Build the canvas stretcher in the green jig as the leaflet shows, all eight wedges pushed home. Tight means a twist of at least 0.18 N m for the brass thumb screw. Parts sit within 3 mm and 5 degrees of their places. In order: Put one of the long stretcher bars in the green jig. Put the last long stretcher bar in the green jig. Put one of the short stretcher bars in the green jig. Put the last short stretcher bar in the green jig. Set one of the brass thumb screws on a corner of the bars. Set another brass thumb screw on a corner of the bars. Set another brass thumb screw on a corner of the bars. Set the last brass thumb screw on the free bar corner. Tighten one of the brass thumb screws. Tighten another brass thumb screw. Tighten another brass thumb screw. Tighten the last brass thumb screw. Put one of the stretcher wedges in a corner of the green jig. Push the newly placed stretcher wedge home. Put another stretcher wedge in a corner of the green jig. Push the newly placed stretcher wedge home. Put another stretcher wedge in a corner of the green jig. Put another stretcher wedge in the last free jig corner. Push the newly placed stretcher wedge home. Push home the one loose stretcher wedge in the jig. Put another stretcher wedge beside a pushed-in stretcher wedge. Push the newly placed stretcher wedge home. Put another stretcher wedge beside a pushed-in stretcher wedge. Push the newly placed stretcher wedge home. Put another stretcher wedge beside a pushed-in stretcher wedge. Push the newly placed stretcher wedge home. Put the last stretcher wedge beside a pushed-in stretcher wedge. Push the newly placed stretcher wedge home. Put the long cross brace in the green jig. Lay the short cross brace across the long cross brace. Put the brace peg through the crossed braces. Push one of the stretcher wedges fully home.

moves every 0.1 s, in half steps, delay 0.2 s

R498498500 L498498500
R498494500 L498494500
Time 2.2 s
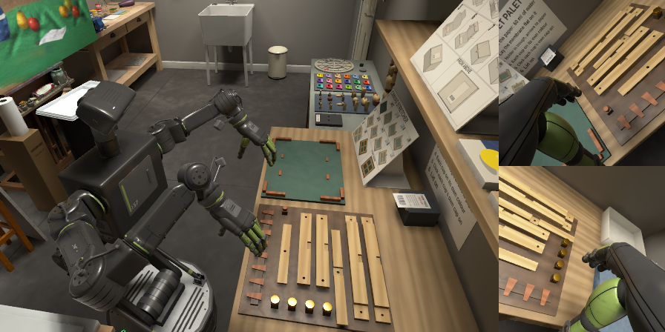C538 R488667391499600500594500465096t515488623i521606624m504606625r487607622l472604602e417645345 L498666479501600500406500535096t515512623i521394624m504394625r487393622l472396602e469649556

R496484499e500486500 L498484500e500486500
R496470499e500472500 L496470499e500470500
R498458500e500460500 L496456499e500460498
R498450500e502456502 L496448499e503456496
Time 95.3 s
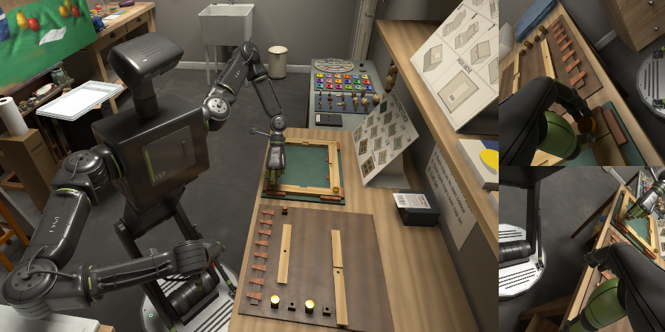C538 R461691385500600500510500599096t515488623i521606624m504606625r487607622l472604602e392638337 L515710505502600500516500599019t515471624i524437625m506437625r489457556l478458551e490606565

hold
L499500494500500502500
L500504492501500504500
L499504494
L498502498
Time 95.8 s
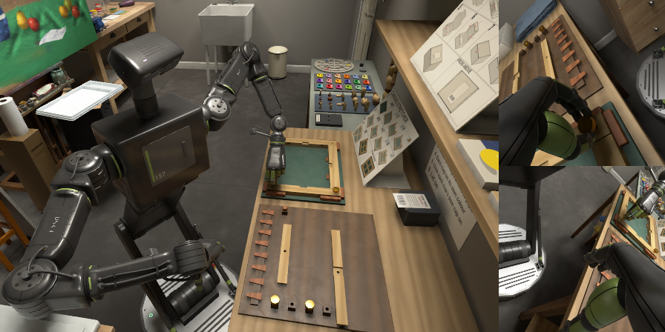C538 R461691385500600500510500599096t515488623i521606624m504606625r487607622l472604602e392638337 L515711504501600500516500599019t515471624i524437625m506437625r489457556l478458551e492607565

L498502500
L498502500
L498502500
hold
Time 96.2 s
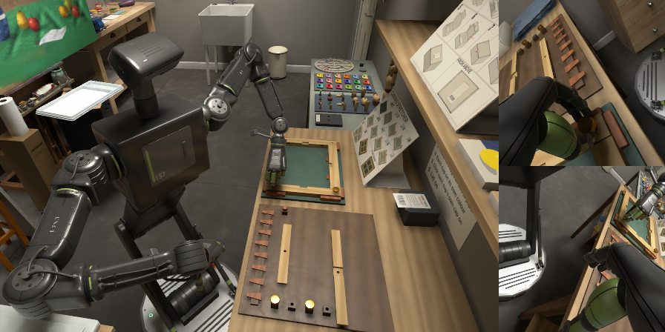C538 R461691385500600500510500599096t515488623i521606624m504606625r487607622l472604602e392638337 L515712504500600501516499599019t515471624i524437625m506437625r489457556l478458551e493607565

L498500500
hold
hold
hold
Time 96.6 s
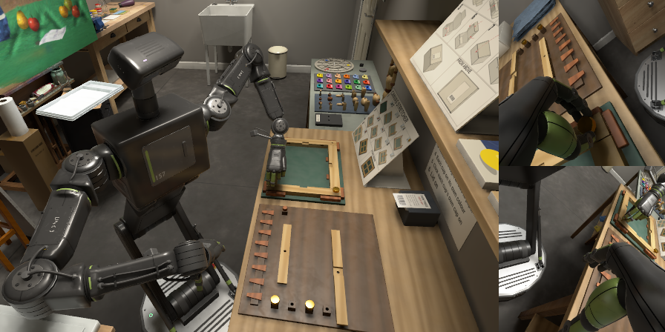C538 R461691385500600500510500599096t515488623i521606624m504606625r487607622l472604602e392638337 L515713504500600501516499599019t515471624i524437625m506437625r489457556l478458551e493608565

L498502500
L498506500
L498508500
L498508502
L498506500
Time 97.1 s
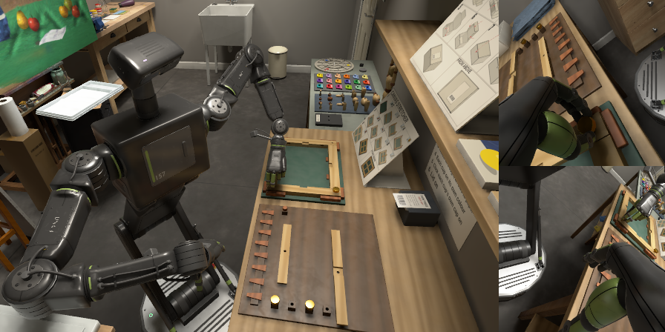C538 R461691385500600500510500599096t515488623i521606624m504606625r487607622l472604602e392638337 L515714504500600501516499599019t515471624i524437625m506437625r489457556l478458551e494609565

L498504498
hold
hold
Lt501490498i499505499m500504499
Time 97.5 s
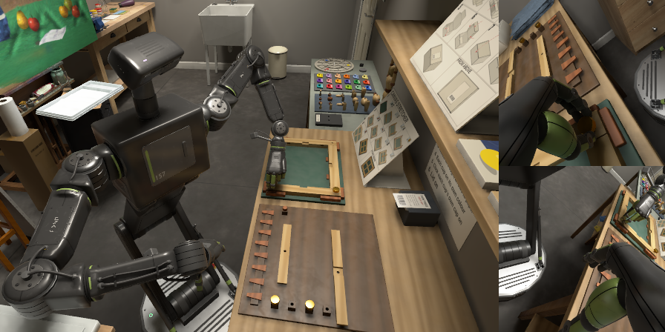C538 R461691385500600500510500599096t515488623i521606624m504606625r487607622l472604602e392638337 L515715504500600501516499599020t515472624i524437626m507436625r489457556l478458551e494609565

L498500500t500499500i500500501m500501500
L498498500t500502500i500498500m500498500
L498498500t500504500i500496500m500496500
L498494500t500507500i500491499m500492500r500501502l500501501
L498488500t500507500i500491499m500492500r501504504l501503503
L498478500t500503500i500495500m500495500r500501505l501502505
L498470498m500499500r500501503l501501503e488478498
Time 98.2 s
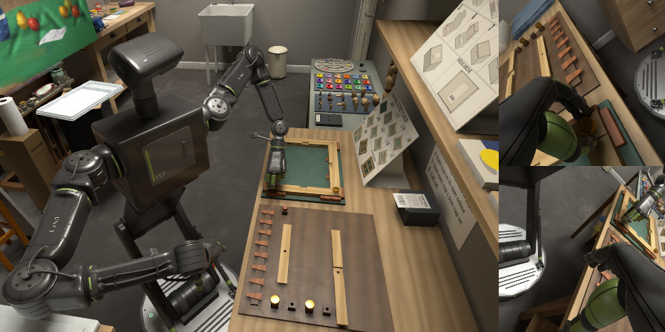C538 R462691385500600500510500599096t515488623i521606624m504606625r487607622l472604602e392638337 L515714504500600501516499599034t515478624i524429625m507429625r490458558l478460552e494609565

L500466490r500499504l500500502e493476497
L502464478r500499503l500500502e499480494
L507472454r500499503e523488486
L513484431r500500502l501500502e552500475
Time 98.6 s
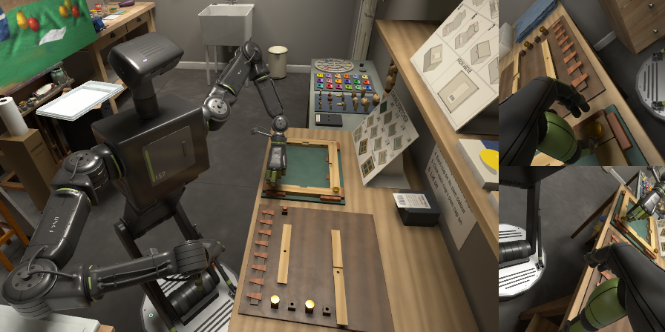C538 R461691385500600500510500599096t515488623i521606624m504606625r487607622l472604602e392637337 L515708502500600501516499599036t515479624i524427626m507428625r490459563l478461556e492604564

L518494408l501500502e576510464
L521498392r500501501
L520498386498500500500r500501501l500500502e584540453
L520496384l500500501e573564461
